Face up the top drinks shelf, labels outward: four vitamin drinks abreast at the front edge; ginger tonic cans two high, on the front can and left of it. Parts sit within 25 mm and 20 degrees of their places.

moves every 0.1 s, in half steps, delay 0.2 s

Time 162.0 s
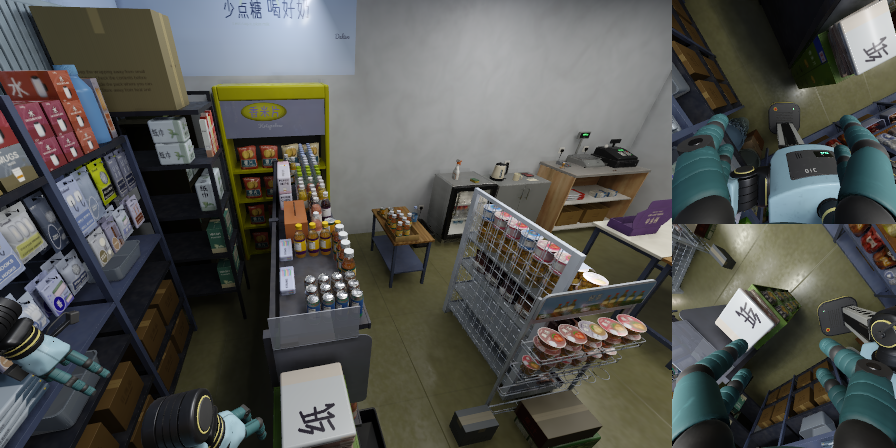C530 R456658307512597519448522418074t518455631i519545631m481545631r481455631e462648237 L354653341513598516596491472112t519566631i519434631m481434631r481566631e287645320

B488493502
B492496501
hold
hold
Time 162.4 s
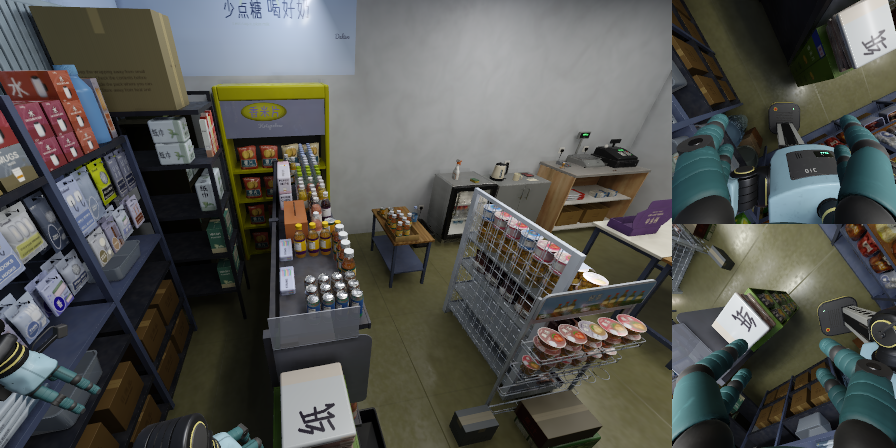C530 R457658300512597519449522417074t518455631i519545631m481545631r481455631e464648229 L355653333513598516596491473112t519566631i519434631m481434631r481566631e289645311

hold
hold
hold
hold
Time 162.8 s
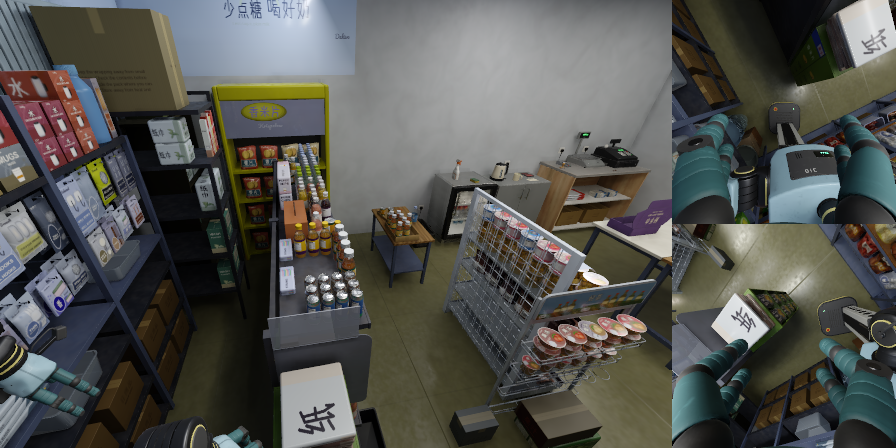C530 R457658300512597519449522417074t518455631i519545631m481545631r481455631e464648229 L355653333513598516596491473112t519566631i519434631m481434631r481566631e289645310

hold
B500499501
B500495503
B501489506
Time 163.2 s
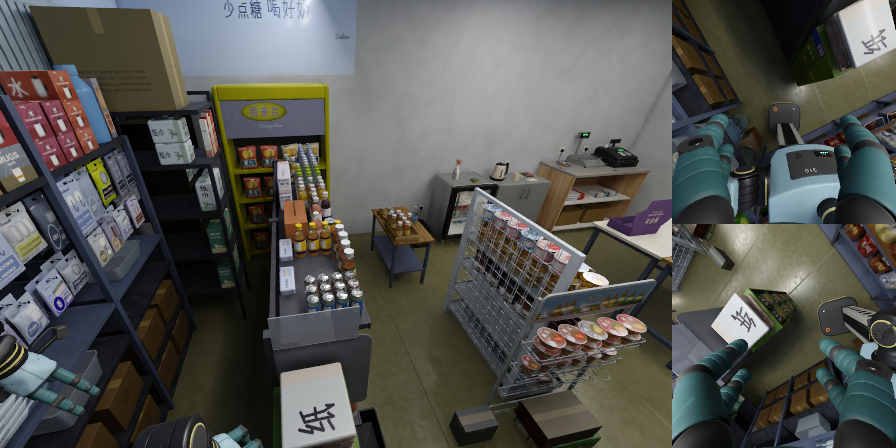C530 R457658300512597519449522417074t518455631i519545631m481545631r481455631e464648229 L355653333513598516596491473112t519566631i519434631m481434631r481566631e289645310

B502483509
B502477513
B503471516
B503465519
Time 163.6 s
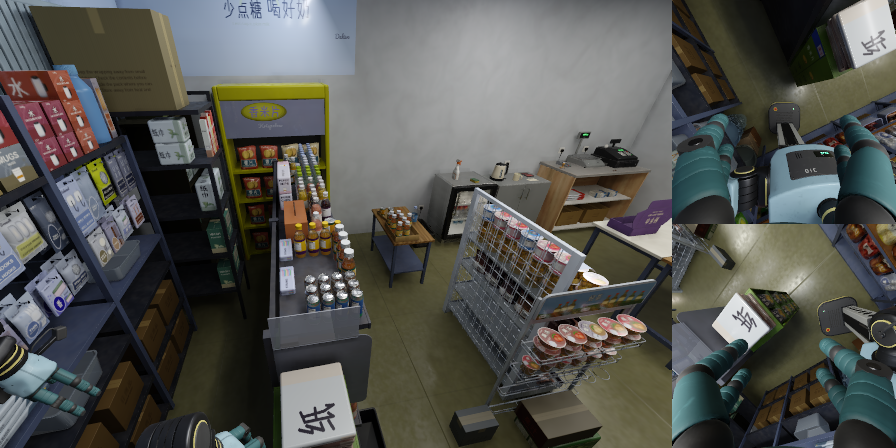C530 R459657301512597519450522416074t518455631i519545631m481545631r481455631e468648229 L356653333513598516596491475112t519566631i519434631m481434631r481566631e292645308

B504460522
B504456525
B505452527
B506448529
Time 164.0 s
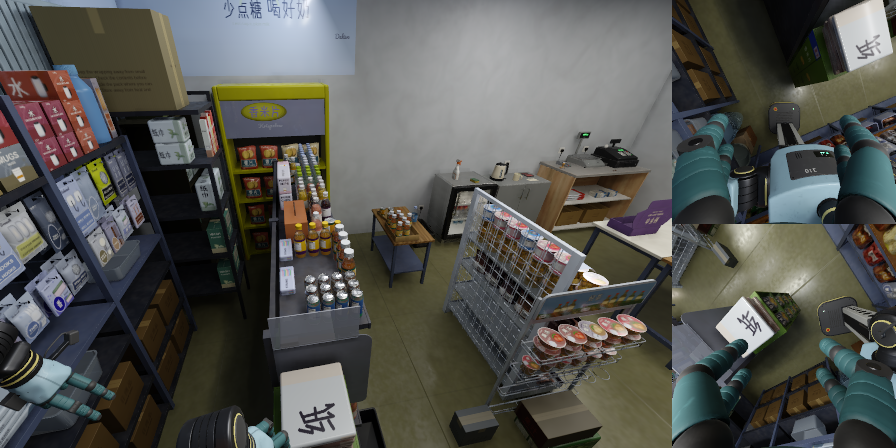C530 R470657303511597520454522414074t518455631i519545631m481545631r481455631e482648233 L367653330512598516598491480112t519566631i519434631m481434631r481566631e302645302

B506444531
B507441533
B507438535
B507436536
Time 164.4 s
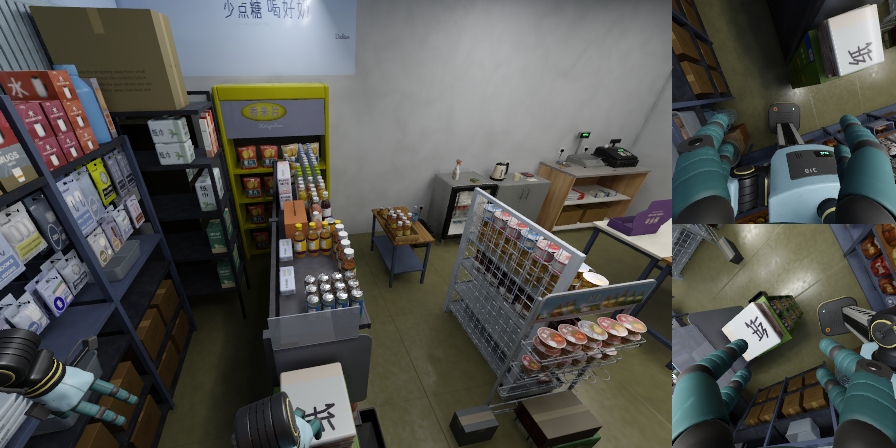C530 R486657308509597520461522410074t518455631i519545631m481545631r481455631e504648239 L381653326511598517599491488112t519566631i519434631m481434631r481566631e319645294

B507434536
B508433537
B508433538
B508433538
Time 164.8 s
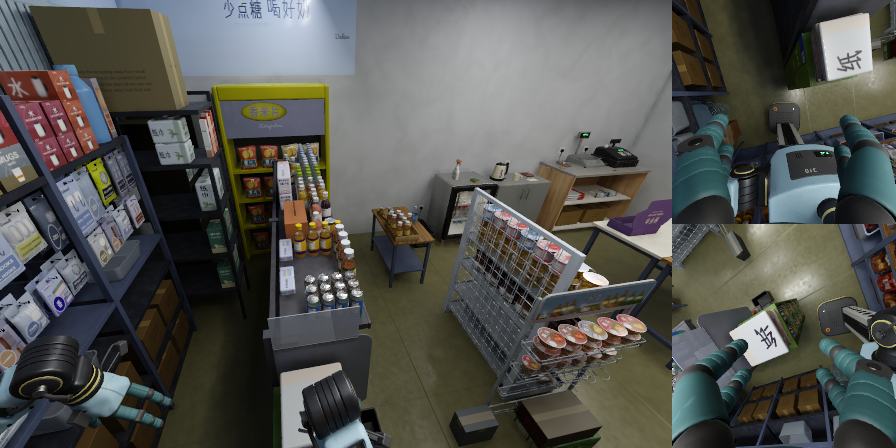C530 R509658318507597521472522407074t518455631i519545631m481545631r481455631e537648253 L402653324509598519600491499112t519566631i519434631m481434631r481566631e347645283

B507434537
B507435536
B507437535
B507439534
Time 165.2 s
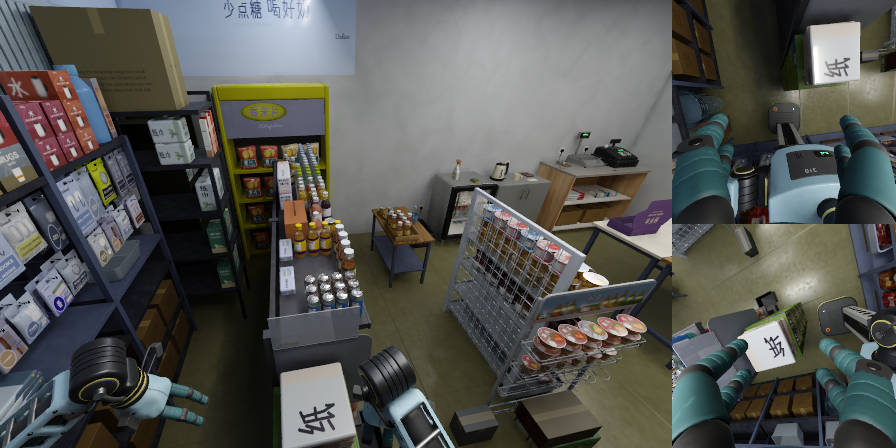C530 R529658329504597522482522404074t518455631i519545631m481545631r481455631e563648267 L422653323507598519599491510112t519566631i519434631m481434631r481566631e370645277

B507441533
B506444531
B505448529
B505453526
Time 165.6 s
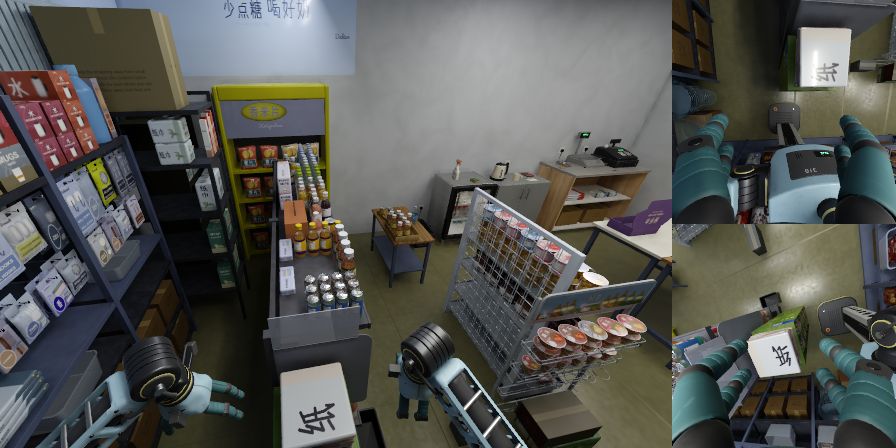C530 R543658339502597522490522403074t518455631i519545631m481545631r481455631e580648279 L437653325505598520598491518112t519566631i519434631m481434631r481566631e387645275

B505458524
B504462521
B503467518
B502473515
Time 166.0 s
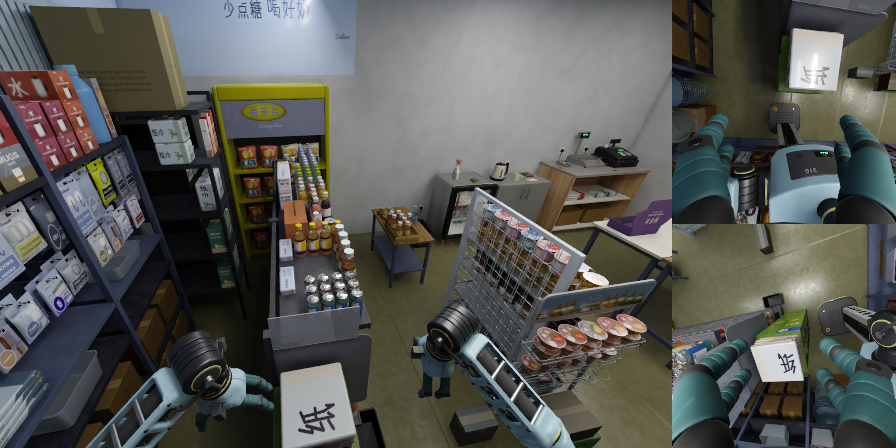C530 R556658350500597522498522403074t518455631i519545631m481545631r481455631e597648292 L451653327503598520596491526112t519566631i519434631m481434631r481566631e405645274

B502479512
B501484509
B501490506
B500495503
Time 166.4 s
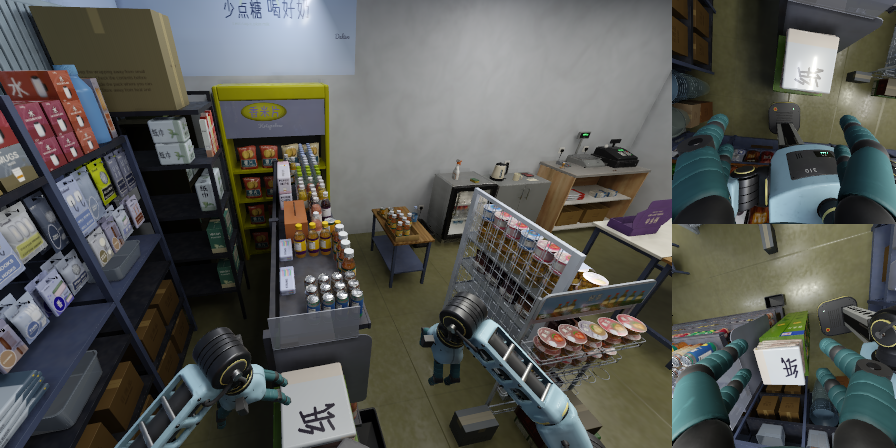C530 R563658357500598522502522403074t518455631i519545631m481545631r481455631e606648301 L459653329503598520595491530112t519566631i519434631m481434631r481566631e415645273

B499496503
B498491507
B497483514
B495475520
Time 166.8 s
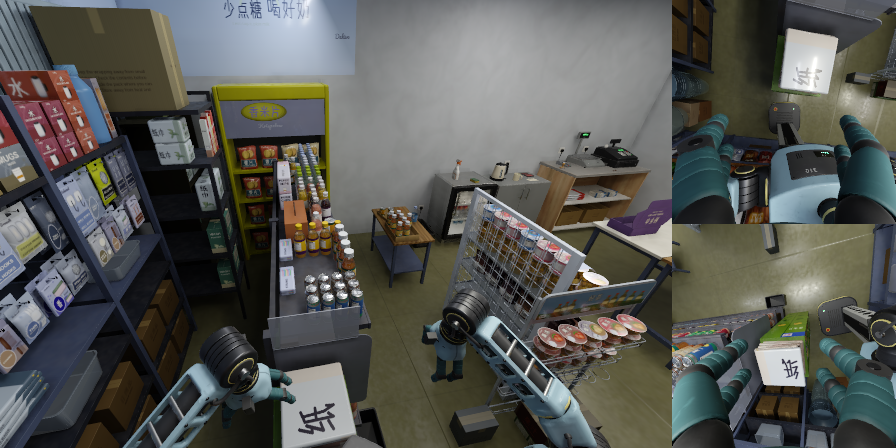C530 R564658358499597522504522403074t518455631i519545631m481545631r481455631e610648304 L460653329502598520594491532112t519566631i519434631m481434631r481566631e419645273

B494467526
B493461531
B493456535
B491451539
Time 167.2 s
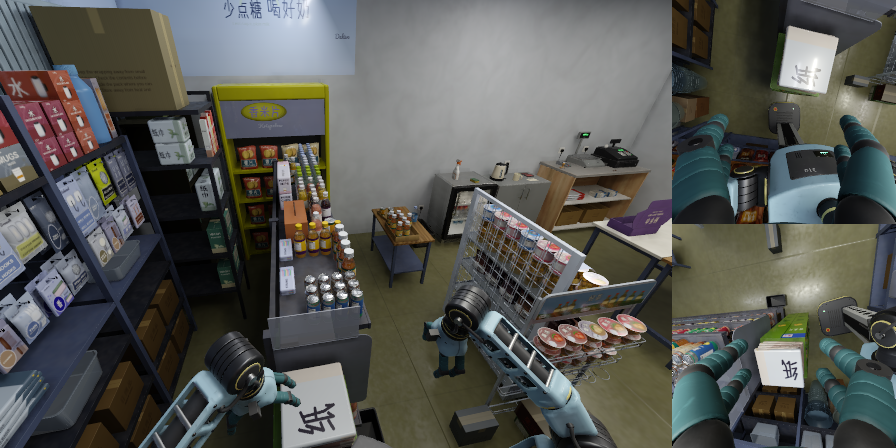C530 R567657362499597522508522403074t518455631i519545631m481545631r481455631e617649309 L465653327502598520593491536112t519566631i519434631m481434631r481566631e428645269

B491446543
B490442547
B491440549
B490437550
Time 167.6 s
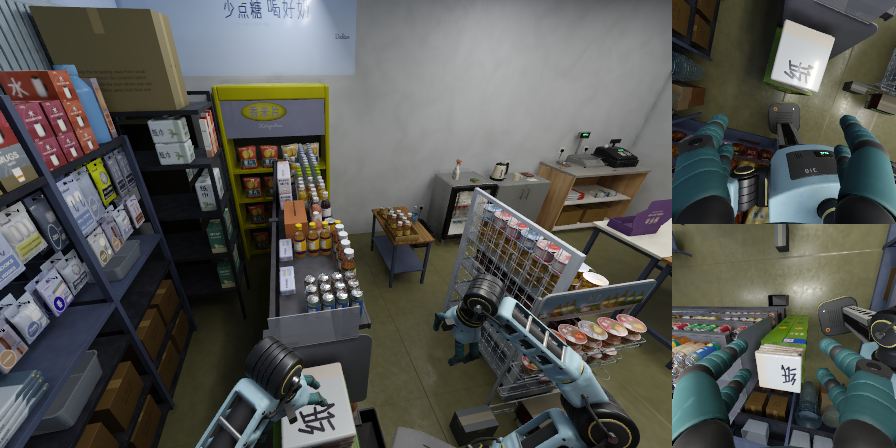C530 R577658370496597522519522404074t518455631i519545631m481545631r481455631e631648323 L480653325499598520588491546112t519566631i519434631m481434631r481566631e447645263

B490435551
B489434553
B490435553
B490436552
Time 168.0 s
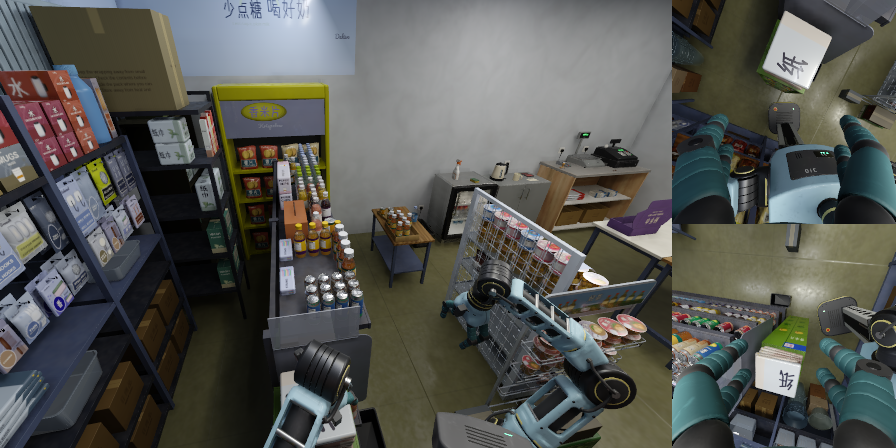C530 R587657383493597521532522408074t518455631i519545631m481545631r481455631e647648344 L497653324496598520581491558112t519566631i519434631m481434631r481566631e474645258

B490438550
B490440548
B491444545
B491448541
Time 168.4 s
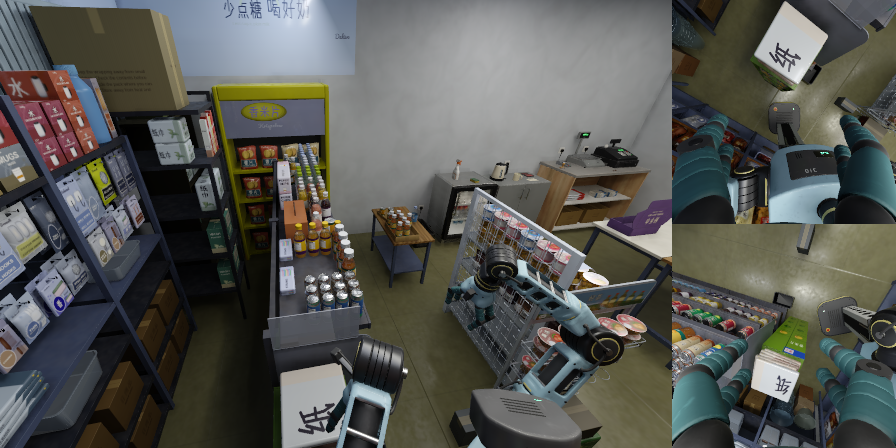C530 R596658398490597520546522414074t518455631i519545631m481545631r481455631e661648368 L516653327493598519571491569112t519566631i519434631m481434631r481566631e502645257

B492453538
B493458534
B494464529
B494471523
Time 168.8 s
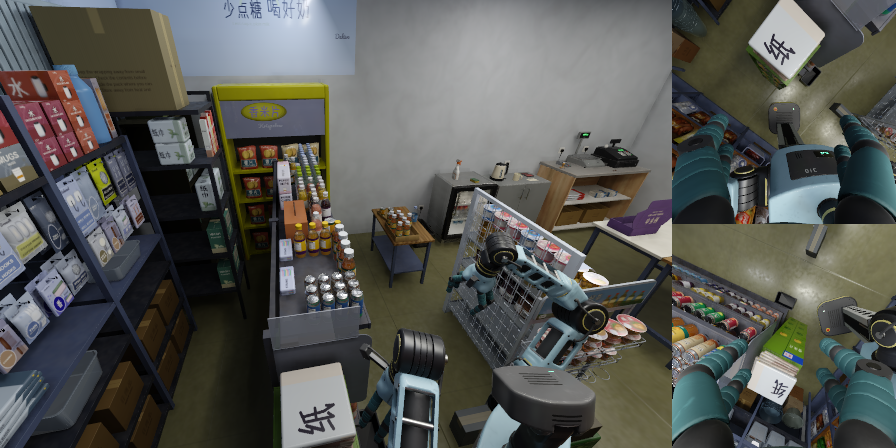C530 R602658411487597518556522420074t518455631i519545631m481545631r481455631e669648388 L531653331491598518563491578112t519566631i519434631m481434631r481566631e525645260

B495478518
B497485512
B499492507
hold
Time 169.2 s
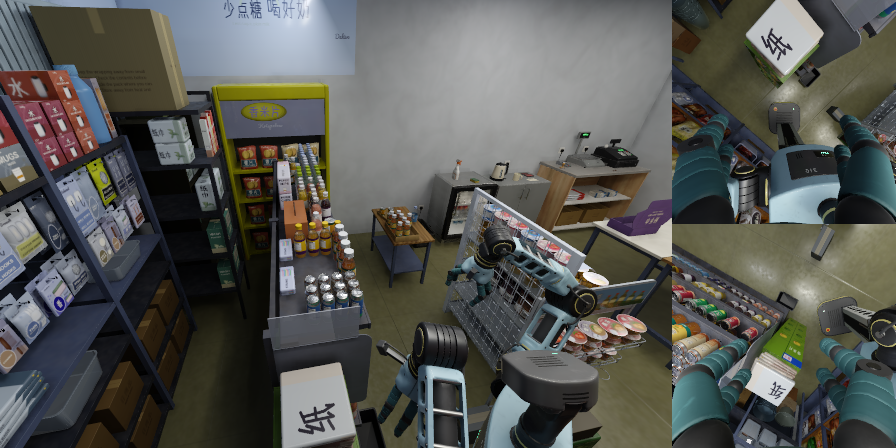C530 R604658418486598517561522424074t518455631i519545631m481545631r481455631e673648401 L539653334490598518557491582112t519566631i519434631m481434631r481566631e538645262

hold
hold
hold
hold
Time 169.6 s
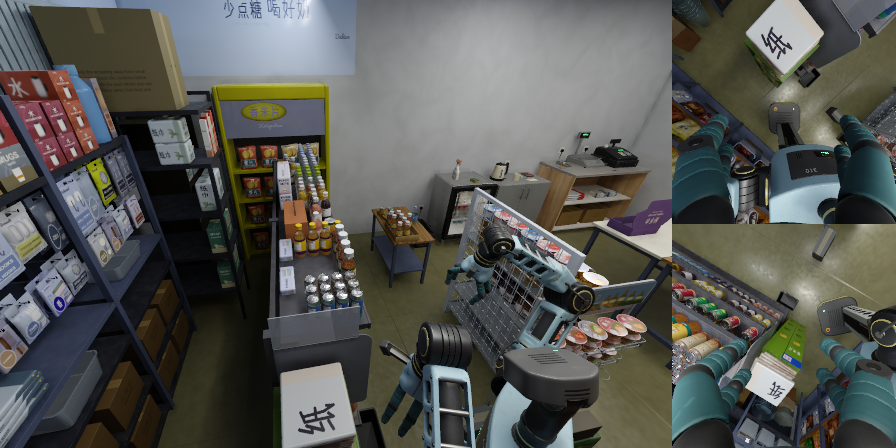C530 R604658419486597517562522425074t518455631i519545631m481545631r481455631e673648403 L539653333490598518556491582112t519566631i519434631m481434631r481566631e540645263

hold
B501498497
B504493489
B508486477
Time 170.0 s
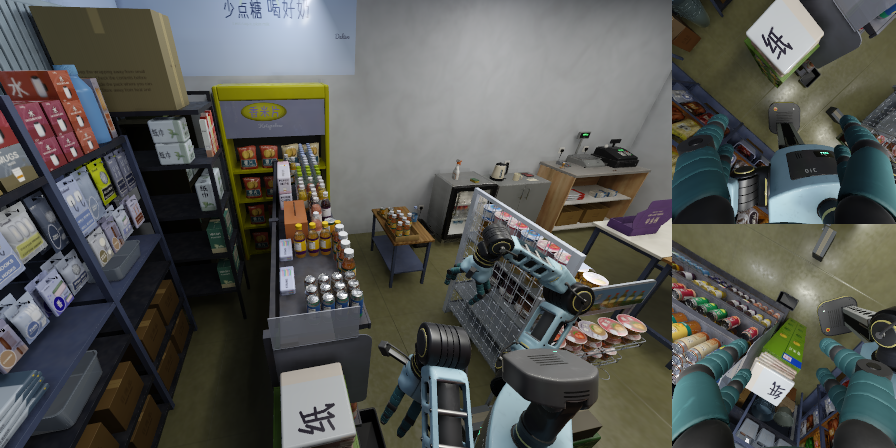C530 R604658419486597517562522425074t518455631i519545631m481545631r481455631e673648403 L539653333490598518556491582112t519566631i519434631m481434631r481566631e540645263

B511478464
B514471453
B517464443
B520459435
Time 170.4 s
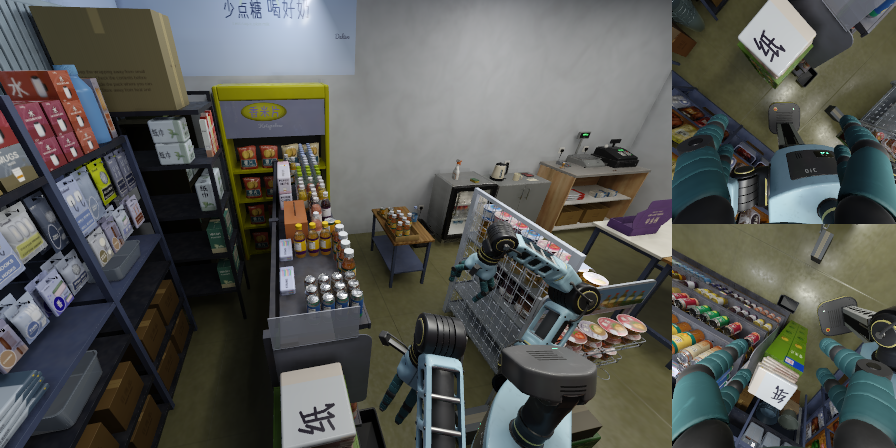C530 R609657423487597519558523422074t518455631i519545631m481545631r481455631e678648405 L540653341491598519561490579112t519566631i519434631m481434631r481566631e538645273

B522454428
B523451422
B524449418
B524448416
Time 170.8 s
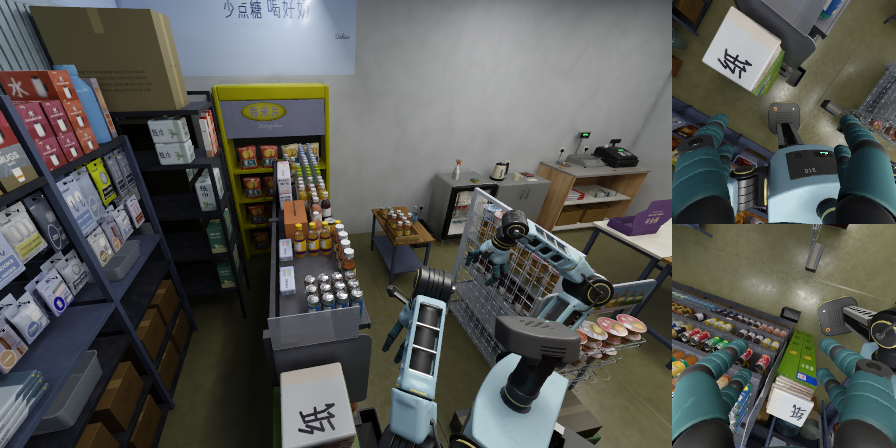C530 R632658444490598520543522412074t518455631i519545631m481545631r481455631e696649412 L550653375494598519574491567112t519566631i519434631m481434631r481566631e534645307

B524447417
B523448419
B523451423
B521455428
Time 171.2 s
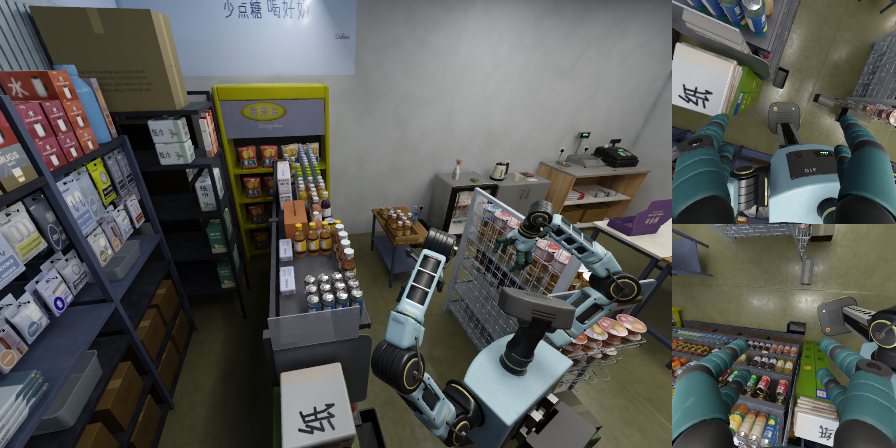C530 R665658460495597522521522405074t518455631i519545631m481545631r481455631e720649414 L569653413499598520587491548112t519566631i519434631m481434631r481566631e538645350

B519460435
B517465443
B515471454
B511478465
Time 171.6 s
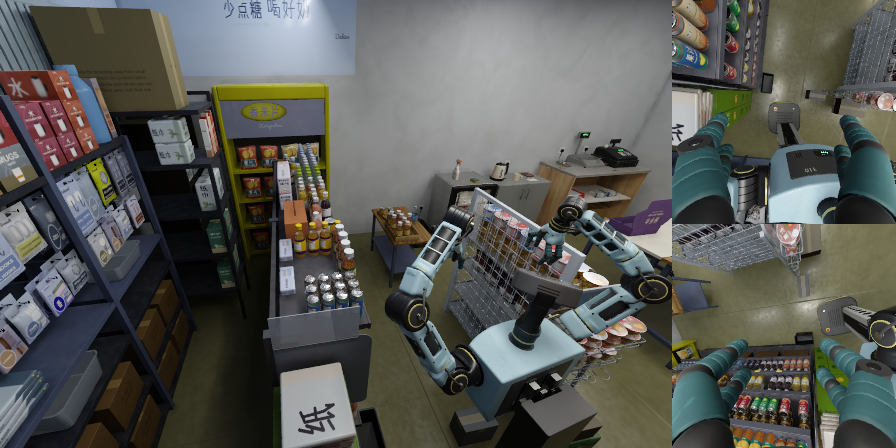C530 R699658469500598522501522402074t518455631i519545631m481545631r481455631e742649412 L595653443503598520595492529112t519566631i519434631m481434631r481566631e550645387

B507486477
B503493488
hold
hold
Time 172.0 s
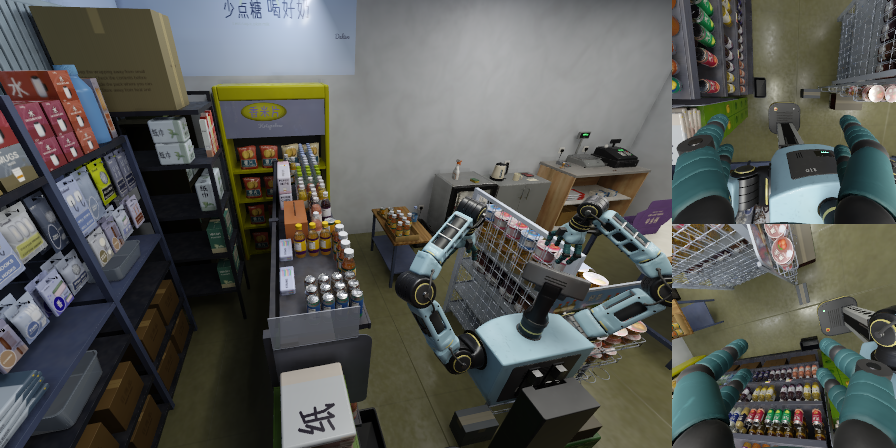C530 R716658470502598522490522403074t518455631i519545631m481545631r481455631e752648409 L610653456505598520598492519112t519566631i519434631m481434631r481566631e559645405

hold
hold
hold
hold
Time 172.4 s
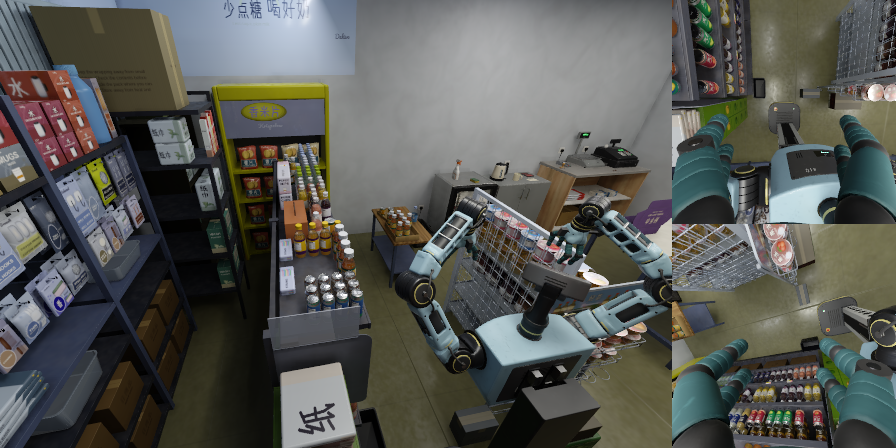C530 R715657469503597522490522403074t518455631i519545631m481545631r481455631e753648409 L609653455505598520598491518112t519566631i519434631m481434631r481566631e560645405

hold
hold
hold
hold
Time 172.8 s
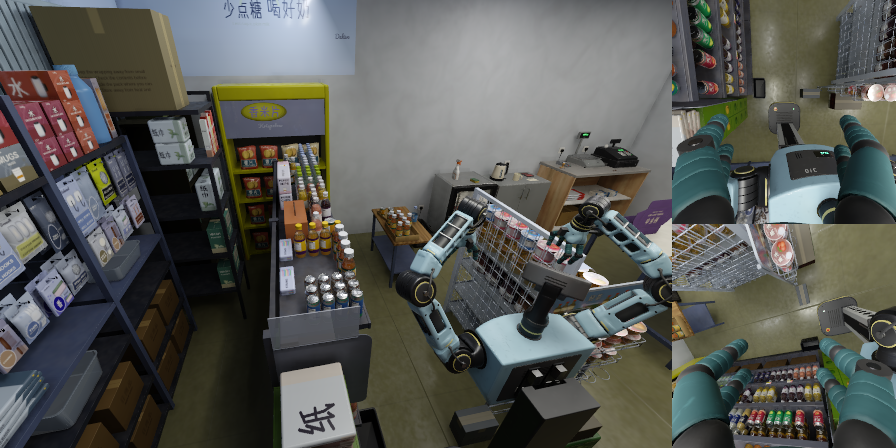C530 R716658470502598522490522403074t518455631i519545631m481545631r481455631e753648409 L610653456505598520598491518112t519566631i519434631m481434631r481566631e560645406

B506500500
B517500500
B531500500
B541500500
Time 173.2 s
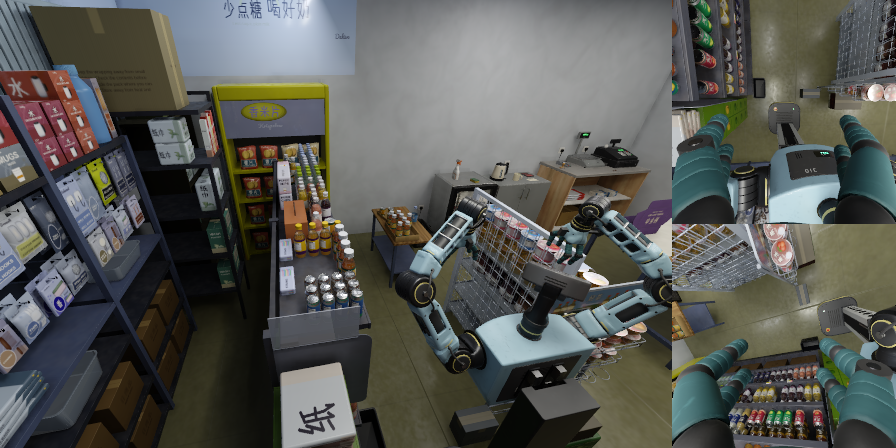C530 R716657470502597522490522403074t518455631i519545631m481545631r481455631e753648409 L610653455505598520598491518112t519566631i519434631m481434631r481566631e560645406

B547501499
B547501499
B540500500
B529500500
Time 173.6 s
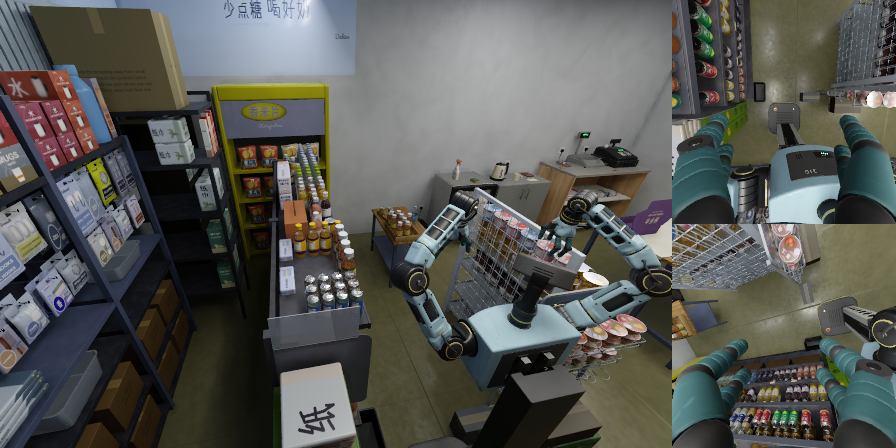C530 R713658484502597522490523403074t518455631i519545631m481545631r481455631e750648424 L607653470505598520598491518112t519566631i519434631m481434631r481566631e557645421

B514500500
hold
B499500500
B501500500
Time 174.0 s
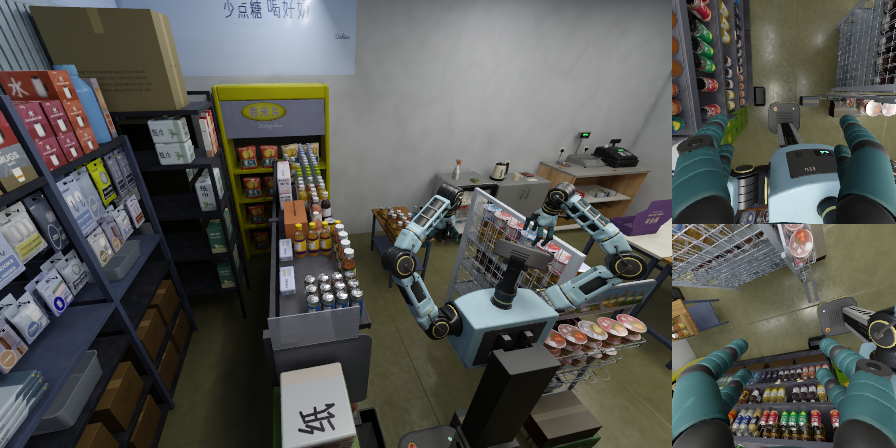C530 R710658500503598522490522403074t518455631i519545631m481545631r481455631e748649436 L604653486505598519598491518112t519566631i519434631m481434631r481566631e554645433

B503500500
B505500500
B506500500
B507500500
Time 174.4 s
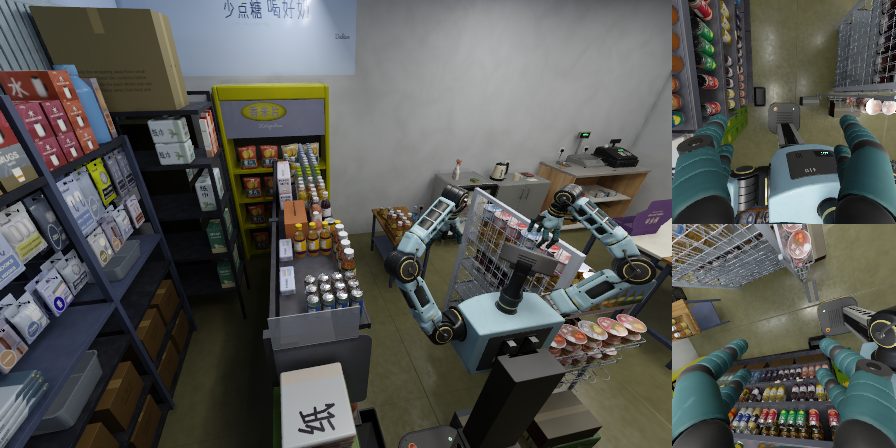C530 R711657495502597523490523403074t518455631i519545631m481545631r481455631e748648437 L605652481505598520598491518112t519566631i519434631m481434631r481566631e555645434

B507500500
B507500500
B508500500
B509500500
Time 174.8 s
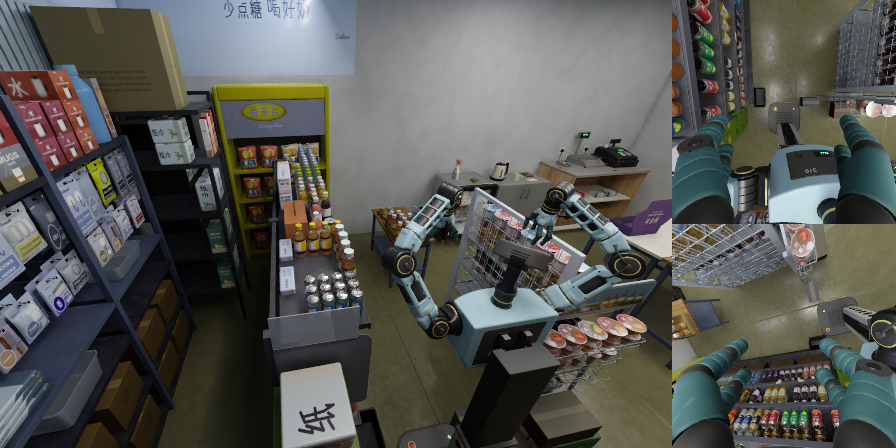C530 R710658501503598522490522403074t518455631i519545631m481545631r481455631e747649440 L604653487505598520598491518112t519566631i519434631m481434631r481566631e554645437

B510500500
B510500500
B510500500
B511500500
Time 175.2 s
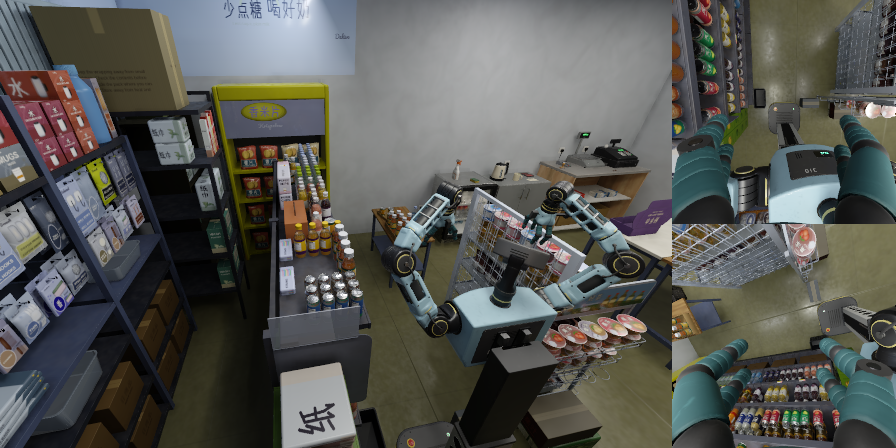C530 R710657503502597522490522403074t518455631i519545631m481545631r481455631e746648443 L603653489505598520598491518112t519566631i519434631m481434631r481566631e553645440

B511500500
B512500500
B511501500
B512501500
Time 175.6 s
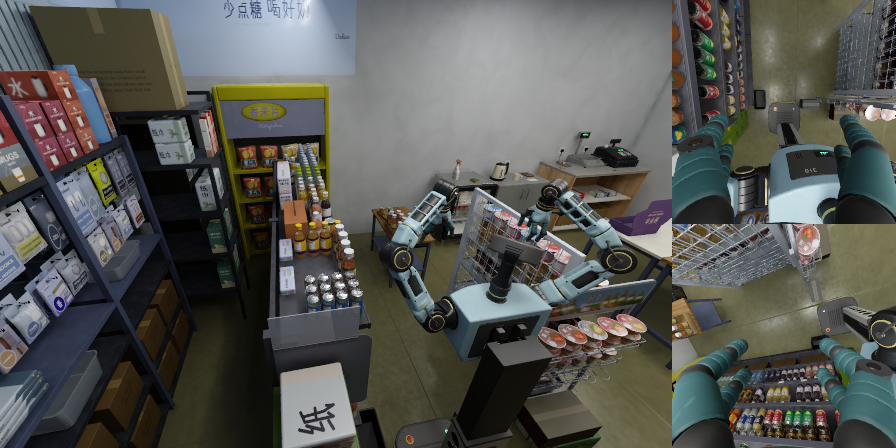C530 R709658508503597522490522403074t518455631i519545631m481545631r481455631e746648447 L602653494505598520598491518112t519566631i519434631m481434631r481566631e552645444

B511500500
B511500500
B511500500
B511500500
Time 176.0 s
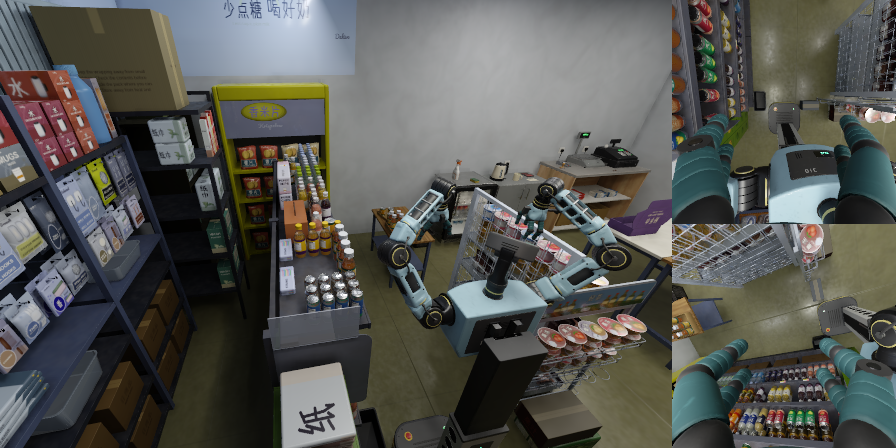C530 R707658513503597522490522403074t518455631i519545631m481545631r481455631e745648452 L601653499505598520598491518112t519566631i519434631m481434631r481566631e551645449

B510500500
B510500500
B509500500
B509500500
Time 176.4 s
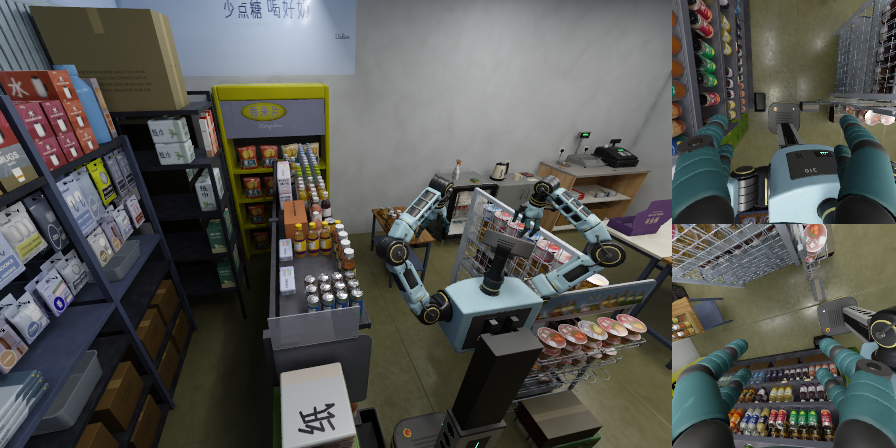C530 R707658517503597522490522403074t518455631i519545631m481545631r481455631e744648456 L601653503505598520598491518112t519566631i519434631m481434631r481566631e551645453

B508500500
B507500499
B506500499
B505500500
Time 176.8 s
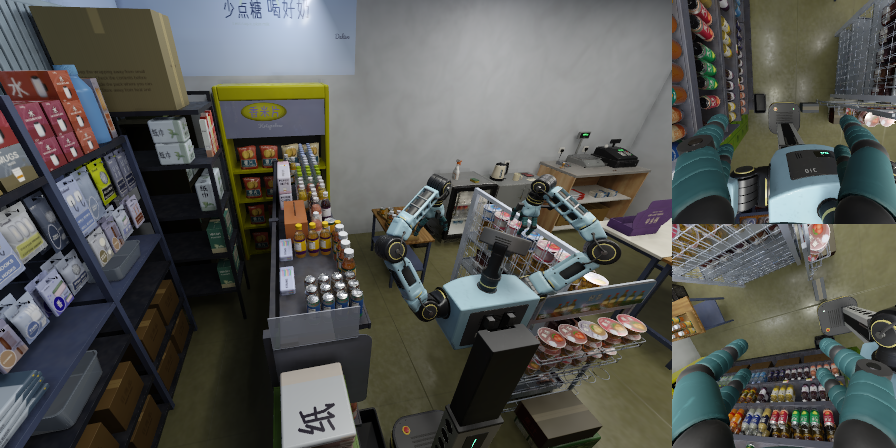C530 R706658521503597522490522403074t518455631i519545631m481545631r481455631e743648460 L600653507505598520598491518112t519566631i519434631m481434631r481566631e550645457

B505500501
hold
B503500500
hold
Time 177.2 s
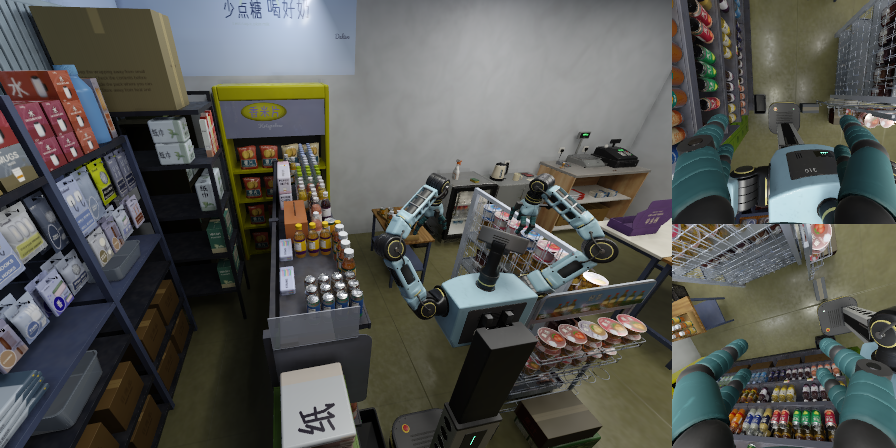C530 R706658523503597522490522403074t518455631i519545631m481545631r481455631e743648462 L600653509505598520598491518112t519566631i519434631m481434631r481566631e549645459

hold
hold
hold
hold
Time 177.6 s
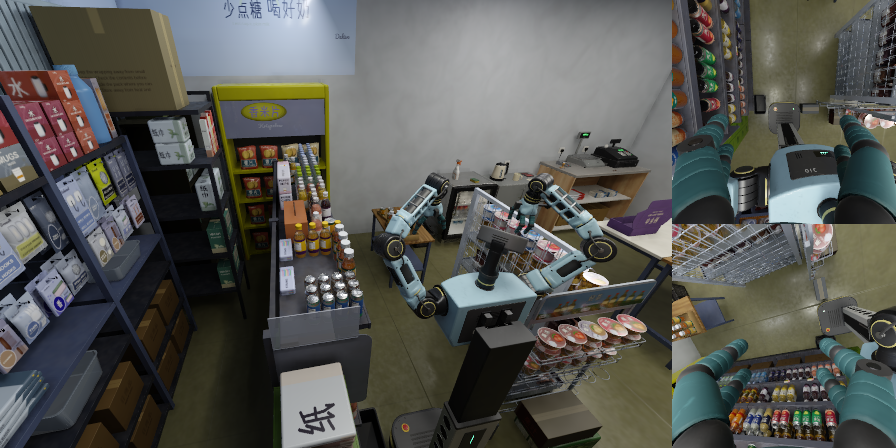C530 R705658524503598522490522403074t518455631i519545631m481545631r481455631e742648462 L599653510505598520598491518112t519566631i519434631m481434631r481566631e549645460

hold
hold
hold
hold
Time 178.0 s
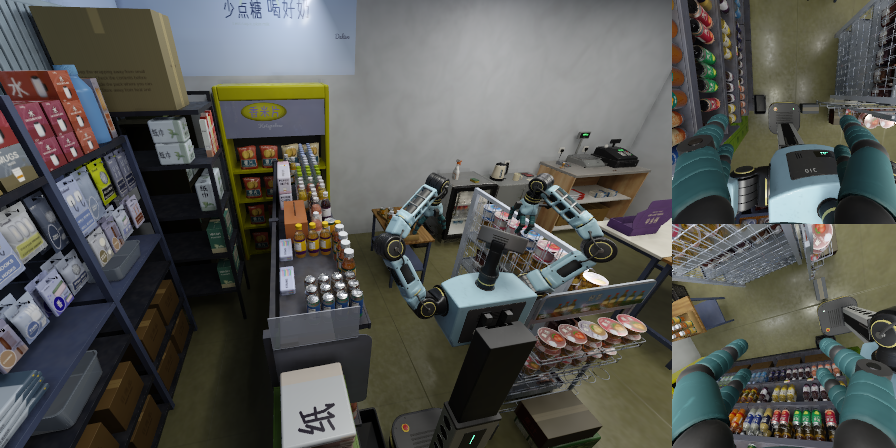C530 R706658523503597522490522403074t518455631i519545631m481545631r481455631e742648462 L599653509505598520598491518112t519566631i519434631m481434631r481566631e549645460

hold
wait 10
B502500500
B505500500
B506500500
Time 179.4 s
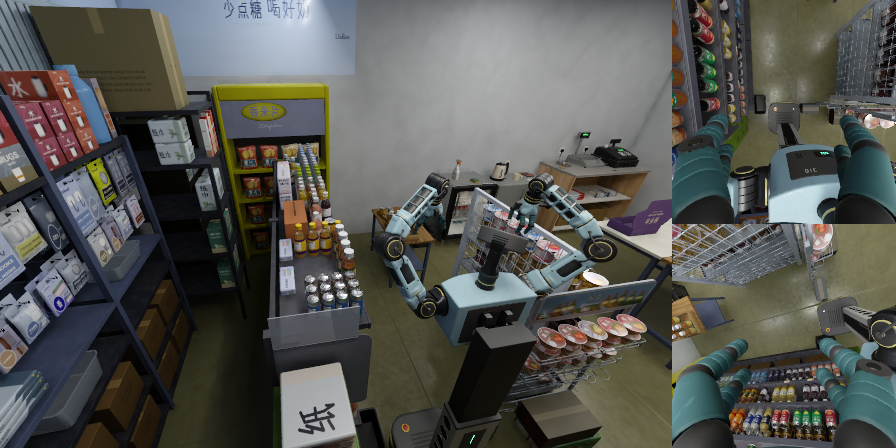C530 R706658523503597522490522403074t518455631i519545631m481545631r481455631e742648462 L599653509505598520598491518112t519566631i519434631m481434631r481566631e549645460

hold
hold
hold
hold
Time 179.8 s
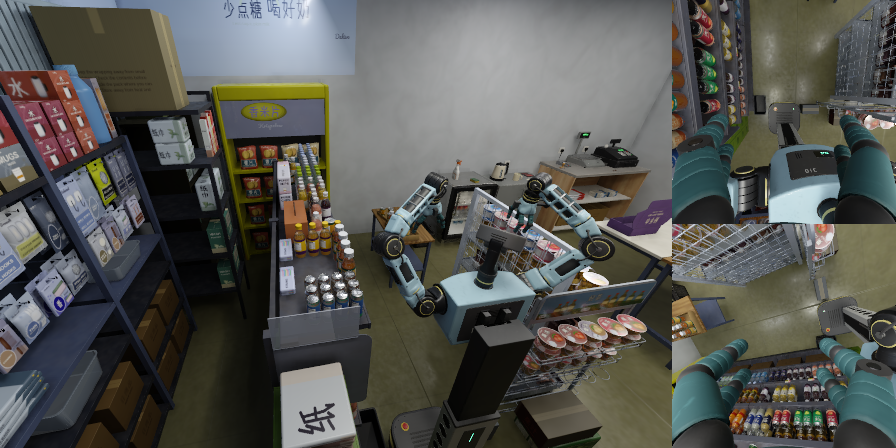C530 R705658526503598522490522403074t518455631i519545631m481545631r481455631e742648464 L599653512505598520598491518112t519566631i519434631m481434631r481566631e549645461

hold
hold
hold
hold
